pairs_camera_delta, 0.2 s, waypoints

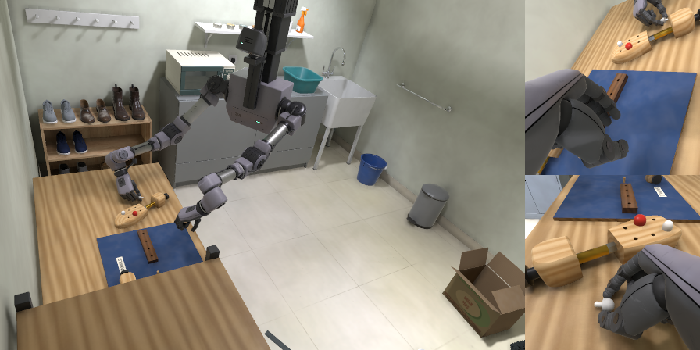R -620 113 1824, 33 65 69, 18 67 -72, 7, tips 15 30 124, 22 61 126, 5 44 75, -11 40 66, -27 38 60. L -311 221 1522, -17 82 54, 97 23 -5, 29, tips 15 -25 124, 22 -69 125, 5 -69 125, -11 -40 66, -27 -38 60. Base. Camera 1200, 18 -82 -54

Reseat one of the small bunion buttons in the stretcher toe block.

R: position x=+0 y=+0 z=+0 grip=-3 thumb thumb_x=+0 thumb_y=+1 thumb_z=+0 index index_x=+0 index_y=-4 index_z=+0 middle middle_x=+0 middle_y=-1 middle_z=+0 ring ring_x=+0 ring_y=+0 ring_z=+1 little little_x=+0 little_y=+0 little_z=+0 | L: position x=+0 y=+0 z=+0 grip=+1 thumb thumb_x=+0 thumb_y=+1 thumb_z=+0 index index_x=+0 index_y=+0 index_z=+0 middle middle_x=+0 middle_y=+0 middle_z=+0 ring ring_x=+0 ring_y=+0 ring_z=+0 little little_x=+0 little_y=+0 little_z=+0 | base forward=+0 left=+0 turn_left=+0.0
